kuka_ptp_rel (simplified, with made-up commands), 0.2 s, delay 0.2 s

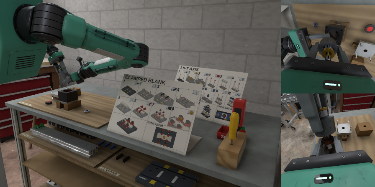R joints 69 30 -99 100 -61 17 -56, 528 90 180, 3 90 -43, 100 -4 -1, 34. L joints 82 47 -93 113 -88 62 -133, 526 117 231, 1 -41 -91, 29 87 -39, 56. Torso joints 806. Base. Camera -552 -845 490, 89 37 -28, 38 -92 0

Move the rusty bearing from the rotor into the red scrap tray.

R: PTP_REL {A1 -0.57, A2 0.09, A3 0.33, A4 -0.23, A5 0.09, A6 0.21, A7 -0.59}
R: GRIP(0.2)
L: PTP_REL {A1 0.02, A2 -0.34, A3 -0.02, A4 -0.30, A5 -0.04, A6 0.32, A7 23.09}
L: GRIP(46.1)
SET_torso({t1 1.3})
